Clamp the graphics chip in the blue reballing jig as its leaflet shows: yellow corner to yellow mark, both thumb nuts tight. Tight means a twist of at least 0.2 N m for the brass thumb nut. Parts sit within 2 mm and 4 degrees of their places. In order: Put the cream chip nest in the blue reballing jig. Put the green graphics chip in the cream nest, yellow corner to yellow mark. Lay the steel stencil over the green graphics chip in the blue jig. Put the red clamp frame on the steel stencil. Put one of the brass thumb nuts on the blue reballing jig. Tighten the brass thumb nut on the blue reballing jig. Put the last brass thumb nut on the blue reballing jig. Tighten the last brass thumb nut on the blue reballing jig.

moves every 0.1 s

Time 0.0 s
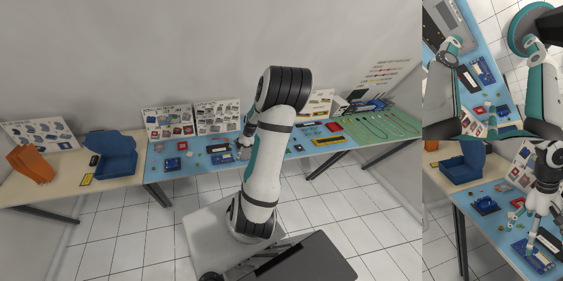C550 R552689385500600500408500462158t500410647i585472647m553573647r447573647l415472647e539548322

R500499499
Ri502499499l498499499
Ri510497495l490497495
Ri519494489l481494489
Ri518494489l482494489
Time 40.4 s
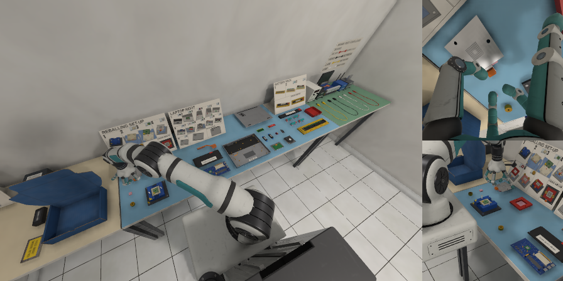C550 R372719351500600500546500411038t500473633i610465632m516522633r484521632l387463629e453605313

R500502500i504499496
R501501499i504498496
R502500499500501500500
hold
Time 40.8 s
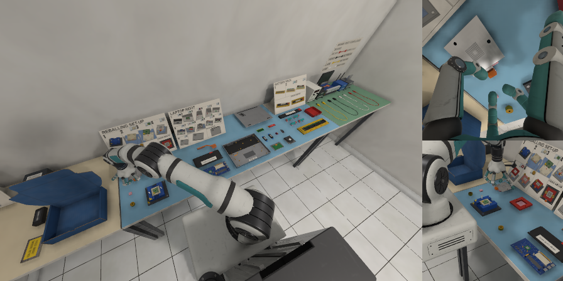C550 R372720351500600500545500411038t500473633i612463630m516522633r484521632l387463629e452606313

hold
R501502499t500501500i501500499
R501506499t500503499i499500500m499498499r501498499l501500501
R501510499t500502500i501500499m499499500r501499500l500500499
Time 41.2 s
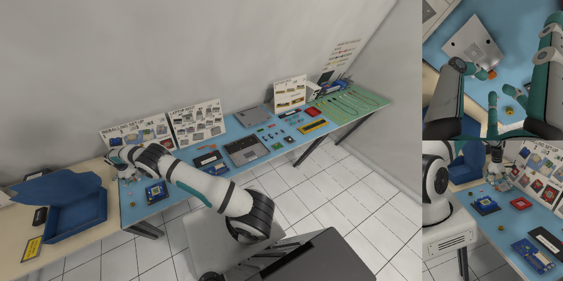C550 R372723351500600500545500411036t500475632i610464631m516521632r485521632l388463629e452607313

R500511500t500501500i501500499l500501500
R501512499t500502499i501500499m498498499r502498499l501501501
R501512499t500500499i503499497m500499500r500500501l498499498
R501509499t500502499i502499498m499498499r501498499l498499498
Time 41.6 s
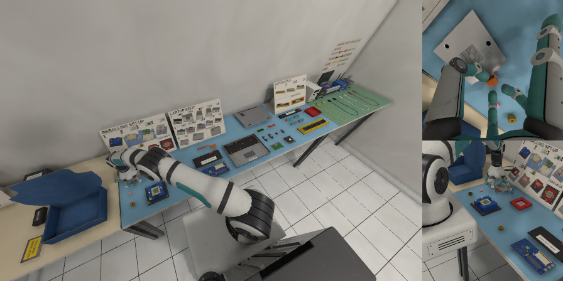C550 R372728351500600500545500411033t500476632i609464632m514520632r486520632l390464632e452613313

R502506499t500499501i504499496m500500501r500500501l496499496
R501503500l497499497
R501501500t500499501
Ri502499498l496499496
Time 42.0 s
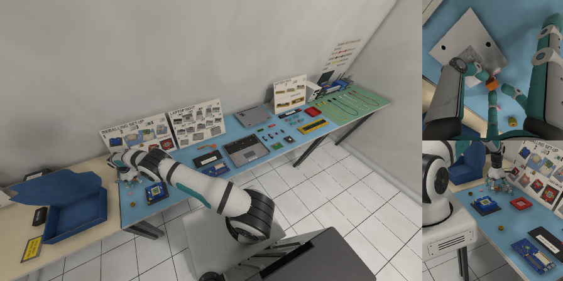C550 R372730351500600500545500411033t500475633i610464632m514520633r486520633l390464631e451615313

R502499499l497499497
Rl497499497
Ri504499496
R501498500t500502500i503499497m499498500r501498500l498499498
Rt500505500m497496500r503496500
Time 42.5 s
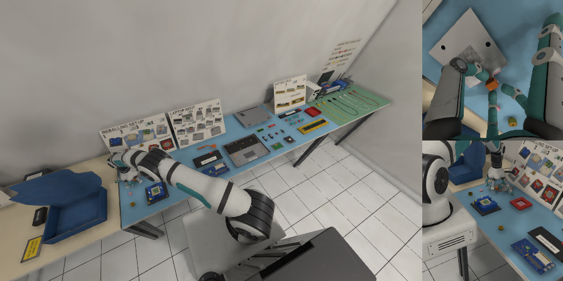C550 R372730351500600500545500411033t500476633i610464632m514520633r486519633l389464631e451614313

Rm497496500r503496500
Rt500505500m497496500r503495500
Rt500505500m497496500r503495500
Rt500505500m497496500r503495500
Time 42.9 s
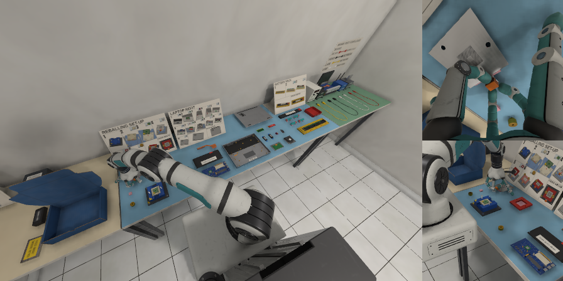C550 R372730351500600500545500411019t500483633i610464632m511514633r490514633l388463630e451614313

Rt500505500m497495499r504495499
Rt500500499m497495499r500500499
Rt500503498m498498498r502497497
Rt500508493i499500500m496494494r505493493l502501502
Rt500513490i497501503m494491491r507490491l505502505
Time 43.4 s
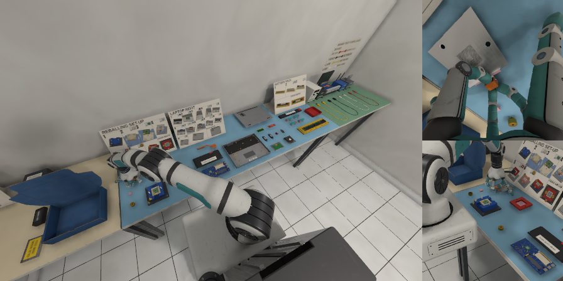C550 R372730351500600500545500411015t500484633i610464632m509513633r491512633l388464630e451615313

Rt500514489i494502505m493490490r507489491l508503507
Rt500511492i494502504m494491492r505490493l508502506
Rt500509493i495502504m496492493r502492495l507502505
Ri494502504l506502505
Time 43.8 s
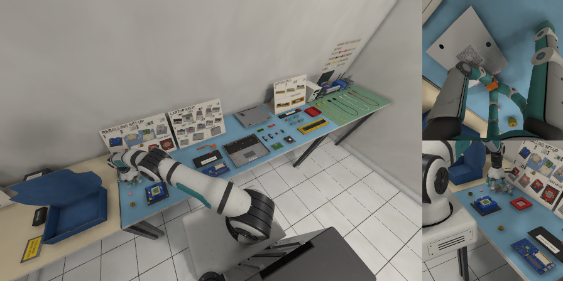C550 R372730351500600500545500411014t500485632i602467638m508513633r493513632l397467637e451615313

Ri494502504l506502504
Ri496501503r501491495l506502504
Ri496501502l504501502
R501495499l503501502
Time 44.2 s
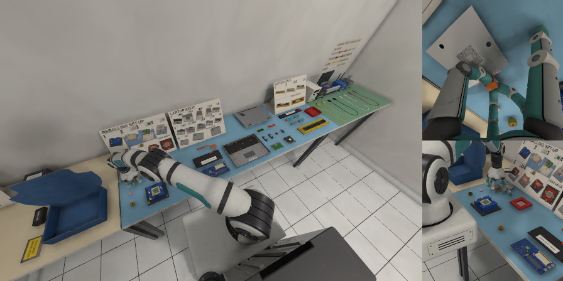C550 R372730351500600500545500411014t500485632i598468641m508513633r493513632l403469642e451615313

R502490499i500501500r500491495l503501502
R503483499i498501501l503501502
R504477497i497501502m497491493l502501501
R510471492
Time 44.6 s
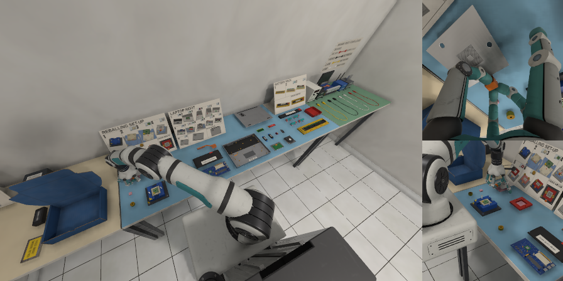C550 R373724350500600500545500411014t500484632i595469643m508513633r493512632l407470644e452608313

R519469486
R530474479t500510493r500490495l501500500
R539482473499501499500t500511492i500500499m496490492
R543490470t500510493m497491493l502500501
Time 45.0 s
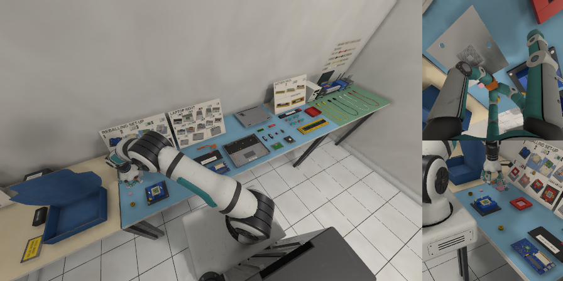C550 R385713342500600500545500411014t500484632i592470644m508512633r493512632l408470644e457586309

R545496468t500511491i500500499m496490491r500489494l502501501
R546498467499501499500t500513490i497501501m495489491r501488493l502501501
R545499469
R541500472499500499500m495488491l501500500
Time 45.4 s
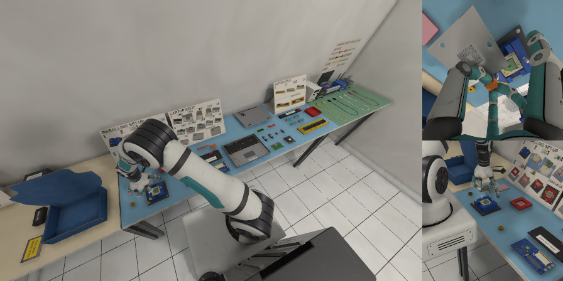C550 R404712328500600499544499410014t500484632i590471644m508512632r493512632l410471645e464571303

R535501475499500499500t500512491m496489492r500488494l502500500
R529502479499501499500t500511492m497490493r499489495
R523503484t500510492m498491493r498490495
R515505490
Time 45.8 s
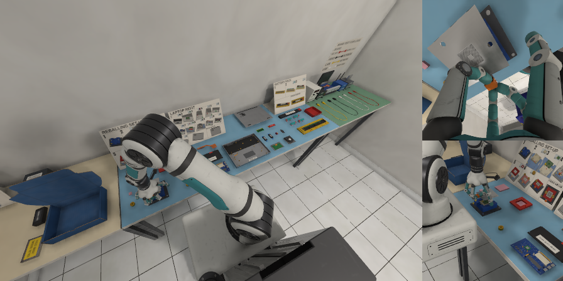C550 R417714318501600498543498410014t500484633i589471645m508512632r492512633l412471645e468565300

R508506495499500500500l499500500
R503505498
R501503499
Rm499491495r499491496
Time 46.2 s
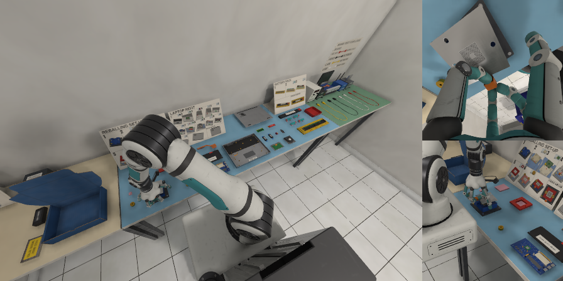C550 R418716317501600497543497410014t500484633i589471645m508512632r491511633l411471645e467566300

hold
hold
hold
R501499500
hold
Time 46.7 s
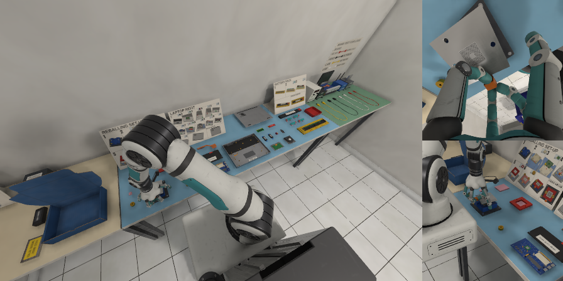C550 R418717317501600497543497410014t500484633i589471645m508512632r491511633l411471645e467566300

hold
hold
R502499499501498500500
R503499499502495501500
R502499499502494501500t500511491m500492495
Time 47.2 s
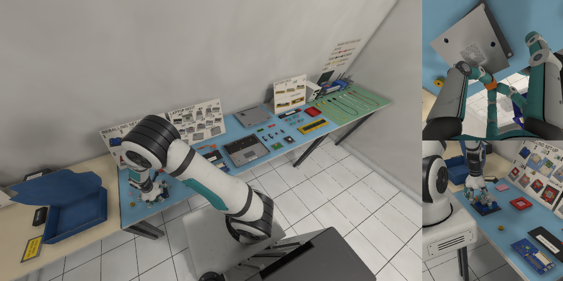C550 R419717317501600499547499412014t500484633i589471645m508512632r491511633l411471645e467566300

R502499500502495501500
R502499500502495501500
R503499499502495501500
R502500499501497500500
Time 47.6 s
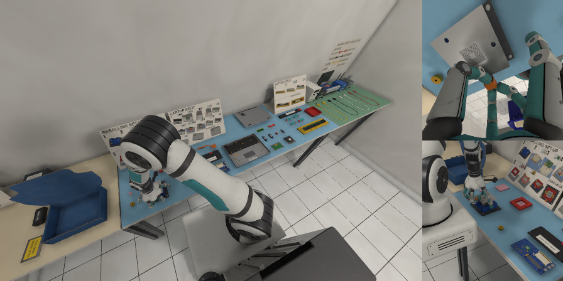C550 R419717317500600501554501416014t500484633i589471645m509511632r491511633l411471645e467565299

hold
R501502500
R502504500m498500500r506492493
R502504500
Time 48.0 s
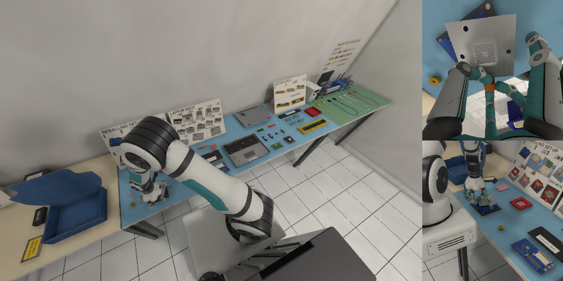C550 R419718317500600501554501416013t500485632i589471645m510506629r486510634l411471645e466566299

R501504499m497502502r509493493
R501504499
R501504500
R501505500m496500498r509491491
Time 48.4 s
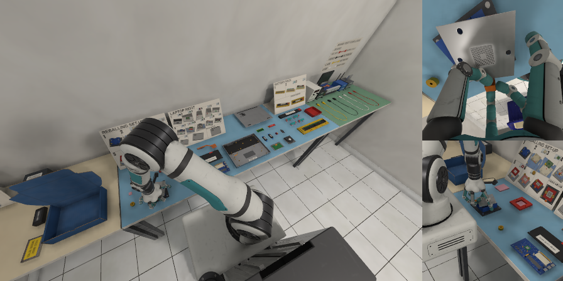C550 R419721317500600501554501416014t500486631i589471645m510508632r487512634l411471645e465568300

R501505500500499501500
R501504500
R501503499500500500500t500507495m495499498r509489490
R501503499
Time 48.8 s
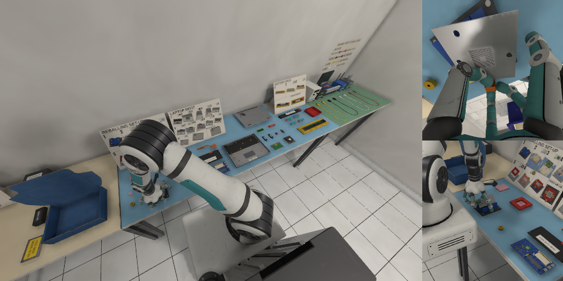C550 R419723317500600502554502416014t500487630i589471645m510509632r487513635l411471645e464569300

Rm494499497r511488488
R501501500t500508495m493498496r512487487
Rm491497495r513486486
Rt500509494m491496494r514485484
Rt500508495
